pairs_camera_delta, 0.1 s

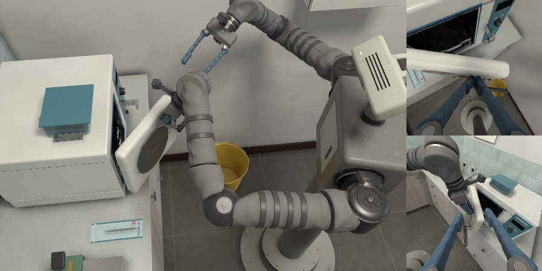R -29 -220 1117, -63 77 3, -77 -63 -1, 55. L -124 -57 1182, -39 31 87, 52 -70 49, 0. Camera 2073, 1 -57 -82

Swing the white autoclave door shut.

R: position x=-41 y=+7 z=+52 rotation rx=+8.4 ry=-1.7 rz=+0.6 grip=-3 | L: position x=-43 y=-24 z=+16 rotation rx=+0.7 ry=-4.6 rz=-4.1
